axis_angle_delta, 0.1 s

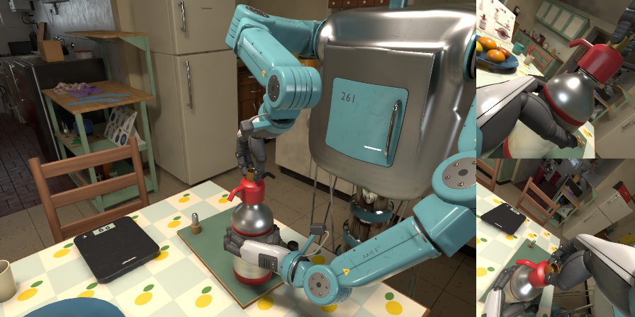R 449 -31 289, -1 0 -100, -17 -99 0, 17, tips 15 31 123, 24 63 125, 6 63 124. L 447 -40 133, -48 -86 -17, -88 48 0, 89, tips 15 7 123, 21 -98 125, 4 -96 126. Base. Camera 814 421 594, -53 -73 -42, -80 59 -2

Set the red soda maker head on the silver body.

right position: 0.1 0.0 -0.2; rotation: 0.06 0.00 -1.00 9.0; gripper: 1.8; thumb: -0.1 -0.2 0.0; index: 0.0 0.0 -0.1; middle: 0.0 0.1 0.0
left position: 0.0 -0.1 0.0; gripper: 7.4; thumb: 0.1 -3.3 0.2; index: -0.1 2.3 0.2; middle: 0.0 1.1 0.0
base: 0.0 0.0 0.0
